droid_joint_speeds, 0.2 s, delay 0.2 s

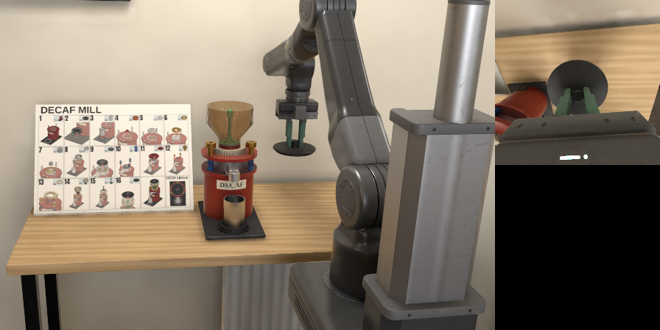R joints -5 49 61 0 69 6, 681 -11 172, 0 0 -100, -1 -100 0, 22. Torso joints 491. Base. Camera -926 435 652, 93 -18 -32, -18 -98 3

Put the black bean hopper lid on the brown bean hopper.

[-0.16, -0.27, -0.11, 0.00, 0.38, 0.17, 0.87, 0.000, 0.000, 0.000, 0.00]
